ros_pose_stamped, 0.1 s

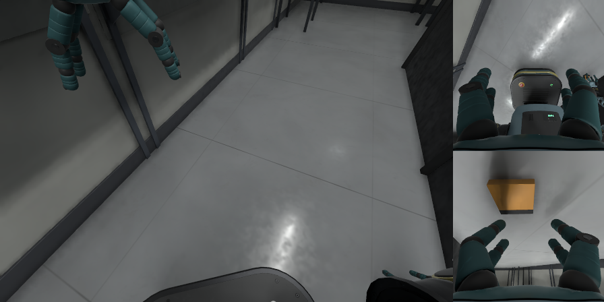R 124 -575 53, 53 -11 -84, 21 98 1, 69, tips 18 -43 131, 19 43 131, -19 43 131, -19 -43 131. L 417 68 659, 0 0 -100, 0 -100 0, 112, tips 19 66 131, 19 -66 131, -19 -66 131, -19 66 131. Base. Head -11 49. Camera 128 -17 790, 65 -13 -75, -20 -98 0
right_pose: {position: {x: 0.1237, y: -0.5750, z: 0.0534}, orientation: {x: 0.102, y: 0.954, z: -0.025, w: 0.281}}
right_gripper: {position: 0.0694}
right_thumb: {thumb_x: 0.0184, thumb_y: -0.0430, thumb_z: 0.1313}
right_index: {index_x: 0.0186, index_y: 0.0426, index_z: 0.1309}
right_middle: {middle_x: -0.0186, middle_y: 0.0426, middle_z: 0.1310}
right_ring: {ring_x: -0.0186, ring_y: -0.0426, ring_z: 0.1311}
left_pose: {position: {x: 0.4174, y: 0.0680, z: 0.6593}, orientation: {x: -1.000, y: -0.001, z: 0.000, w: 0.000}}
left_gripper: {position: 0.1117}
left_thumb: {thumb_x: 0.0186, thumb_y: 0.0661, thumb_z: 0.1310}
left_index: {index_x: 0.0186, index_y: -0.0661, index_z: 0.1310}
left_middle: {middle_x: -0.0186, middle_y: -0.0661, middle_z: 0.1310}
left_ring: {ring_x: -0.0186, ring_y: 0.0661, ring_z: 0.1310}
base: {forward: 0.0000, left: 0.0000, turn_left: 0.000}
head: {pan: -0.201, tilt: 0.849}

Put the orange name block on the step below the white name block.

right_pose: {position: {x: 0.0968, y: -0.5819, z: 0.0476}, orientation: {x: 0.104, y: 0.954, z: -0.027, w: 0.278}}
right_gripper: {position: 0.0701}
right_thumb: {thumb_x: 0.0184, thumb_y: -0.0435, thumb_z: 0.1313}
right_index: {index_x: 0.0186, index_y: 0.0430, index_z: 0.1309}
right_middle: {middle_x: -0.0186, middle_y: 0.0434, middle_z: 0.1309}
left_pose: {position: {x: 0.4174, y: 0.0682, z: 0.6592}, orientation: {x: -1.000, y: -0.001, z: 0.000, w: 0.000}}
head: {pan: -0.200, tilt: 0.847}
